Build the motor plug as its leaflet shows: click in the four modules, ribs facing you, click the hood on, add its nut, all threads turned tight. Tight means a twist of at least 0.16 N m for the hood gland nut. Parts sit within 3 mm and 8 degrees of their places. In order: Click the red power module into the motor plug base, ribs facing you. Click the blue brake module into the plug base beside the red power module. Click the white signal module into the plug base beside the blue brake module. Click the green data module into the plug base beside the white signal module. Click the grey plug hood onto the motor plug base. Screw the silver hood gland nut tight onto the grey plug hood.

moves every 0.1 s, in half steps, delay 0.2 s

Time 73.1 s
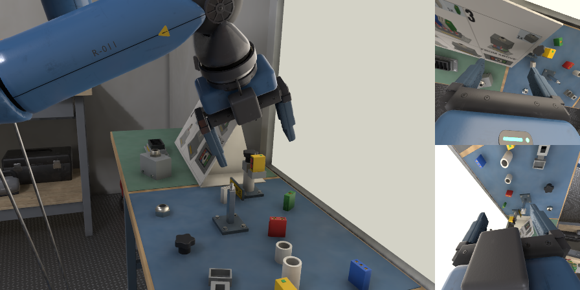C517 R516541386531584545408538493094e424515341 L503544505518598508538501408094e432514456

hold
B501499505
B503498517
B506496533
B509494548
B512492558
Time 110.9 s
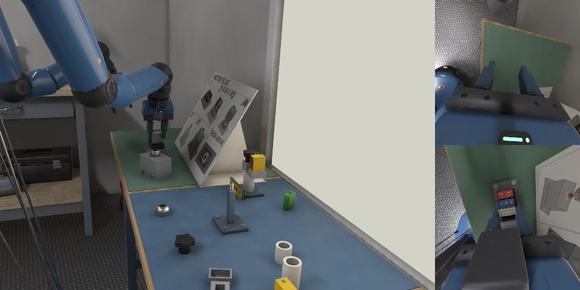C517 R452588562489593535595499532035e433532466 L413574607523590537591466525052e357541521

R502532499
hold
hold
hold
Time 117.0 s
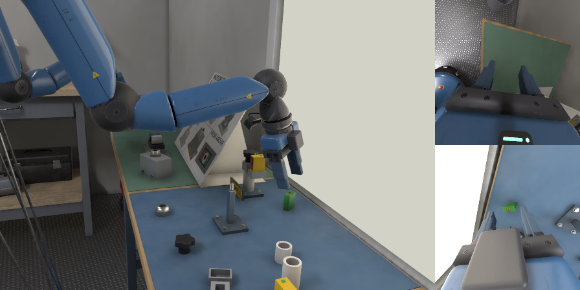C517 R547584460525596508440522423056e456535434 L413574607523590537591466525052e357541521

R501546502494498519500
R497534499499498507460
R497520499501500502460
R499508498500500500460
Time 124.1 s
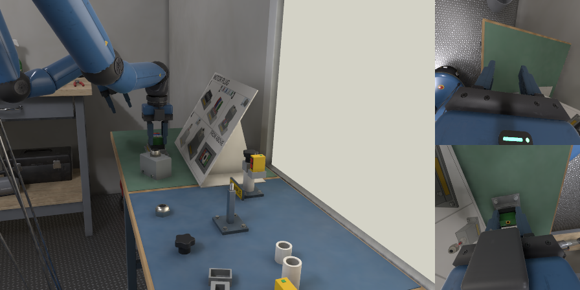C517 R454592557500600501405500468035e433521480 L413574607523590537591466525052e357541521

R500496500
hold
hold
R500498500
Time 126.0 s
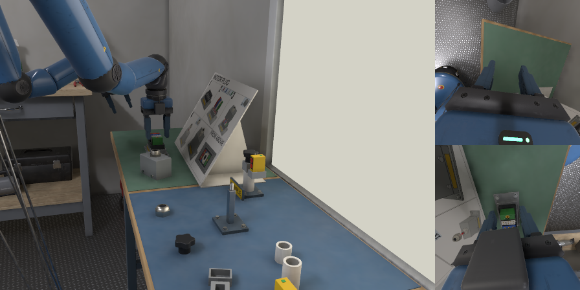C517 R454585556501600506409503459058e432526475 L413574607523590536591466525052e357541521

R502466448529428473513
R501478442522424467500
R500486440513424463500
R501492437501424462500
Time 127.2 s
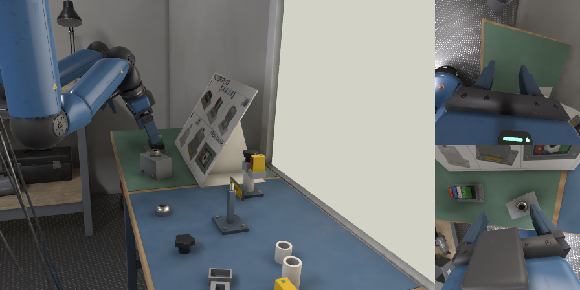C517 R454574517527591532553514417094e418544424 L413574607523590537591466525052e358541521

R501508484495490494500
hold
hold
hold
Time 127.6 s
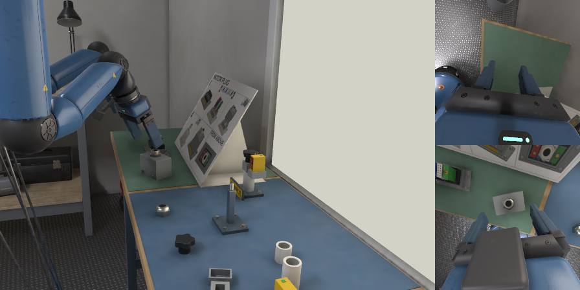C517 R454576509531591529568500427094e416544418 L413574607523590537591466525052e357541521

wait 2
R506516504499500498500
R513536509
R520550513
R520556515
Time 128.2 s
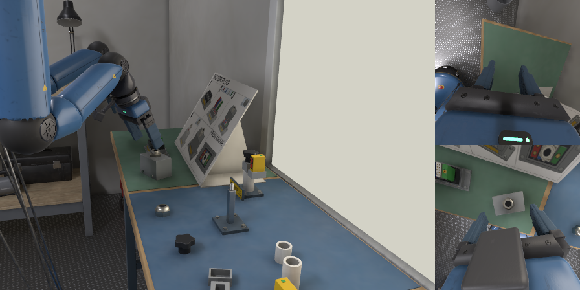C517 R455578510531590529568500427094e416544418 L413574607523590537591466525052e357541521

R516546514
R512532510
R504516505
hold
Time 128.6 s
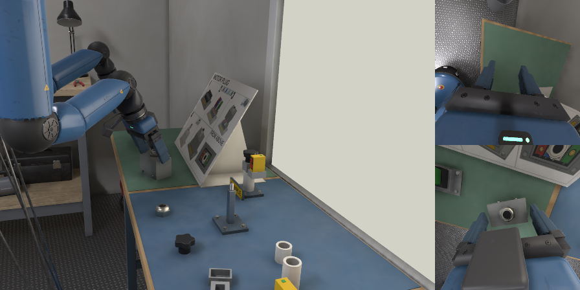C517 R459589513531591529568500427094e417544420 L413574607523590537591466525052e357541521

R500498500
R500498500500500500460
R500498500500500500460
R500500500500500500460
hold
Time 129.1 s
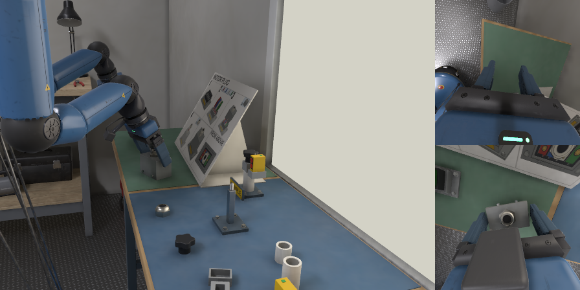C517 R460591514531590529568500427094e417544421 L413574607523590537591466525052e357541521

R500500500500500500460
R500498500500500500490
R500498500500500500490
R500498500500500500490
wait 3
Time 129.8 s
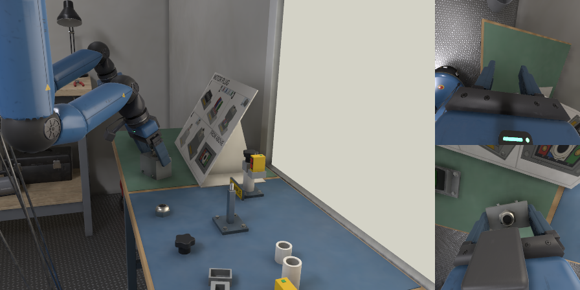C517 R460591514531591529568500427084e417544421 L413574607523590537591466525052e357541521

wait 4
R497496499
hold
hold
R500500500
R500498500
R500490500500502500500
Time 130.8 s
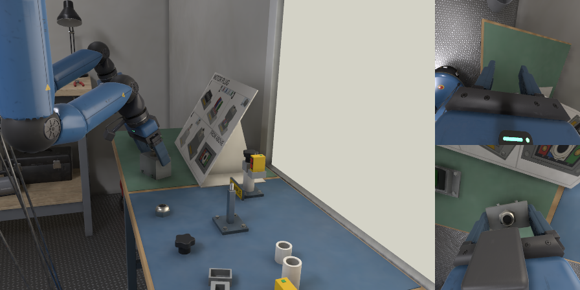C517 R460591514531591529568500427084e417544421 L413574607523590537591466525052e357541521

R500480504501502502500
R496462515504502505500
R493446528507506510500
R489436550511510517500
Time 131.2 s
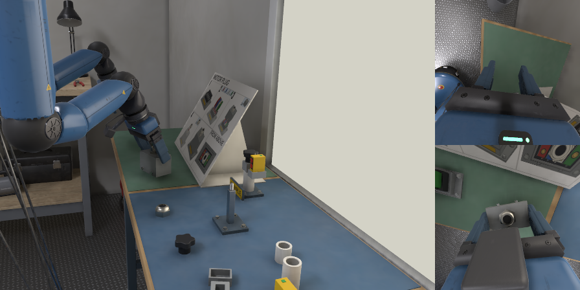C517 R460588514530591529568501426084e417544421 L413574607523590537591466525052e357541521

R485436574512512521500
R484444595512516521500
R481458607511522517500
R482474613501526506500
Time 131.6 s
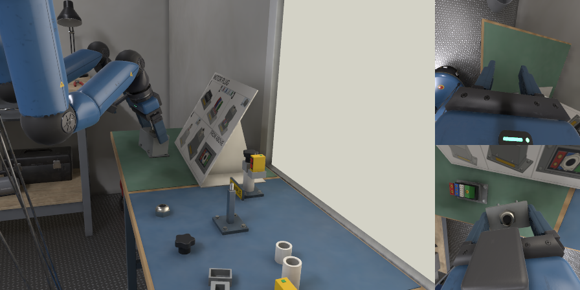C517 R457575527521591535560515422084e421544432 L413574607523590537591466525052e357541521

R485486612491528495500
R489496601484526486500
R491504587481524480500
R493510563485518483500
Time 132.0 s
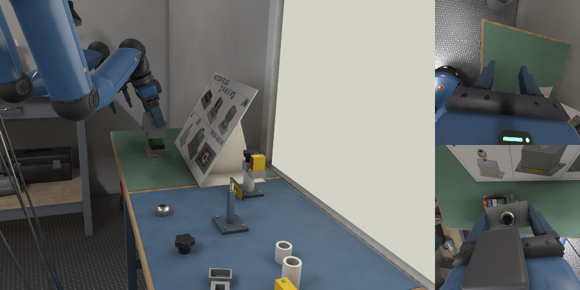C517 R454570552526593528543515411084e425537456 L413574607523590537591466525052e357541521

R496514542491512486500
R499514521496506491500
R499510507
R500504500500500500500
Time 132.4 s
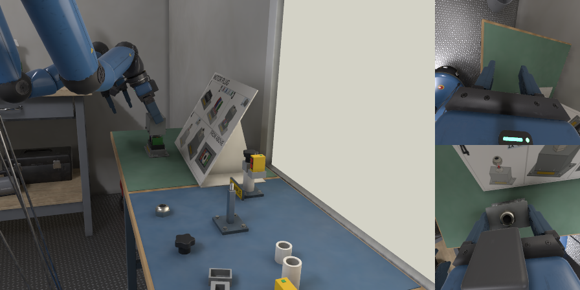C517 R452573565540591514532500405084e423526476 L413574607523590536591466525052e357541521

hold
hold
hold
hold
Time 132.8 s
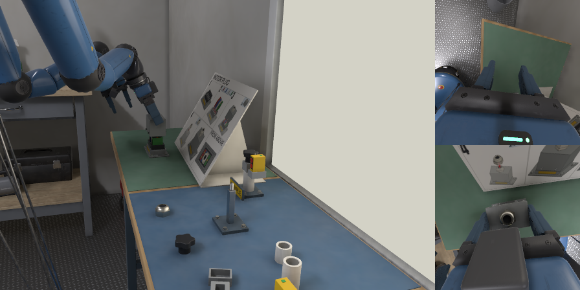C517 R452574566540591514532500405084e422525478 L413574607523590537591466525052e358541521

hold
R500510500499500498500
R500522500
R499526503
R500526500
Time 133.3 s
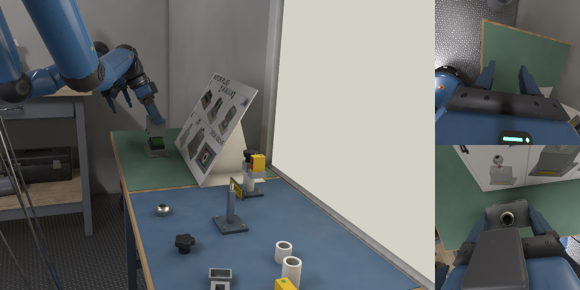C517 R452575566540591513532499405084e422525478 L413574607523590537591466525052e357541521

R500524500
R499524498
R499526498
R499530498
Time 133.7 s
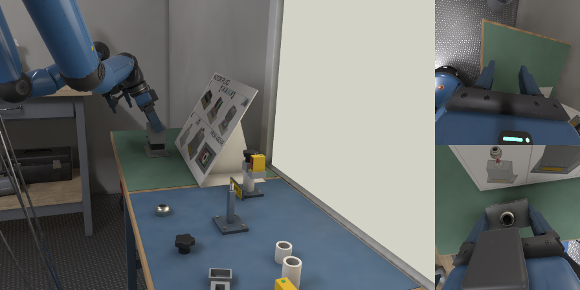C517 R453582566541590513532499405084e422525479 L413574607523590536591466525052e357541521

R500530500
R499532498
R499534498
hold
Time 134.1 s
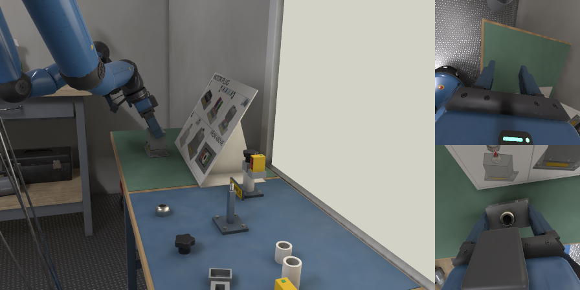C517 R452586566541590513532499405084e422524479 L413573607523590537591466525052e358541521

hold
hold
R501540497
R502546499
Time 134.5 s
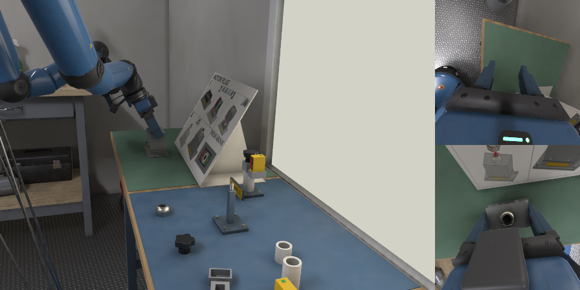C517 R452586566542590513532499405084e422524480 L413573606523590537591466525052e357541521

R502548499
hold
hold
R500522500
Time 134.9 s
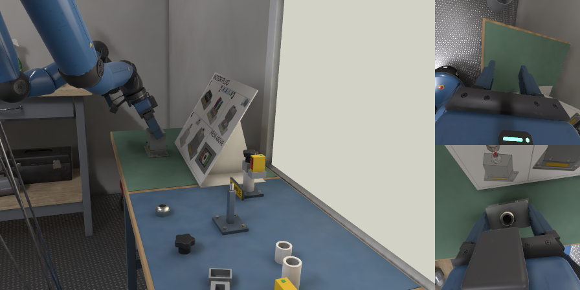C517 R452586566542590514532499405084e422523480 L413573606523590537591466525052e358541521

R500500500
R500496500
R498494501
hold
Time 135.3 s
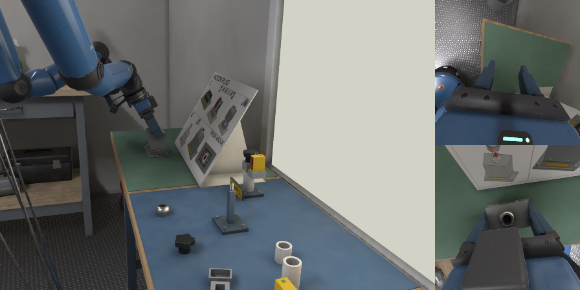C517 R452586566542590514532499405084e422525479 L413574607523590537591466525052e357542521

hold
R498496501
R498500501497500504510
hold
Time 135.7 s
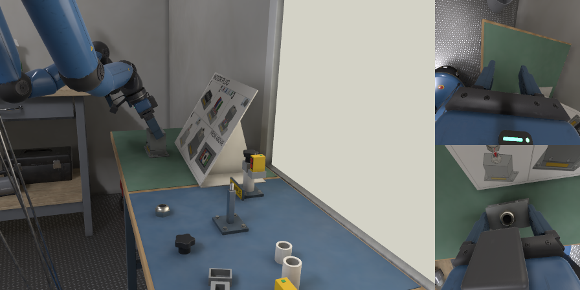C517 R452586566542590514532499405084e422525479 L413573607523590537591466525052e357542521

hold
hold
hold
hold
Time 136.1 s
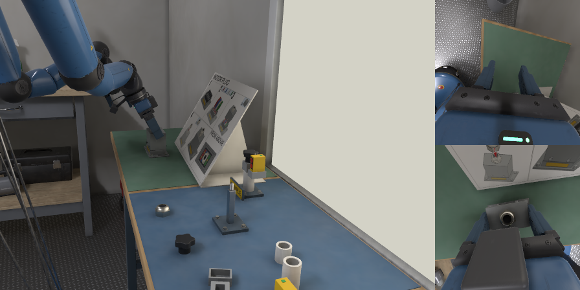C517 R452586566542590514532500405088e422525479 L413573607523590537591466525052e357541521

hold
hold
hold
hold
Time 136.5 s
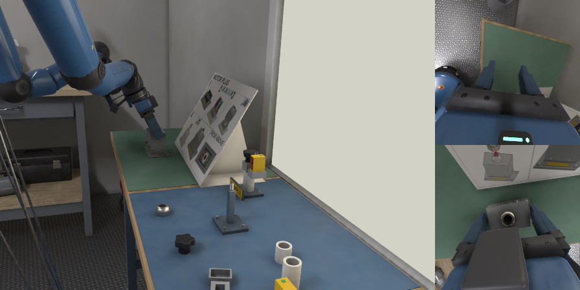C517 R452586566541590513532499405094e422524479 L413574607523590537591466525052e358541521

R501502497
hold
hold
hold
R500490500
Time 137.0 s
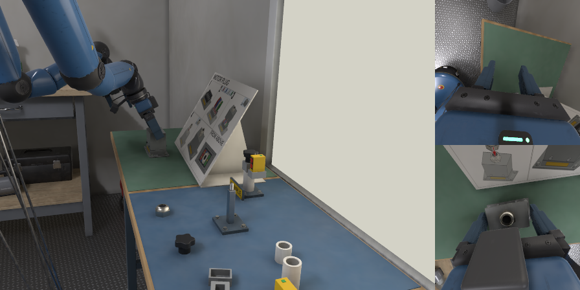C517 R453586566541590513532499405094e422524479 L413574607523590537591466525052e357541521

R499478498501498502500
R500460496504494503500
R501444488505488506492
R502432472507476510500
R504434454511462513483
